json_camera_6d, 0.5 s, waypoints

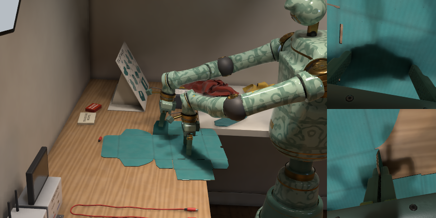R -11 66 2019, -21 91 36, -6 -38 92, 2. L 101 159 1894, -4 93 36, -6 -36 93, 101. Base. Camera 874, 4 -93 -37
{"right": {"position": [-0.011, 0.066, 2.019], "rotation": [-0.975, -0.175, -0.136, -0.060, -0.381, 0.923], "gripper": 0.002}, "left": {"position": [0.101, 0.159, 1.894], "rotation": [-0.997, -0.012, -0.070, -0.061, -0.359, 0.931], "gripper": 0.101}, "base": [0.000, 0.000, 0.000]}

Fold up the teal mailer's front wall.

{"right": {"position": [0.023, 0.057, 2.019], "rotation": [-0.974, -0.177, -0.141, -0.064, -0.382, 0.922], "gripper": 0.019}, "left": {"position": [0.101, 0.178, 1.901], "rotation": [-0.998, -0.014, -0.061, -0.052, -0.358, 0.932], "gripper": 0.101}, "base": [0.000, 0.000, 0.000]}
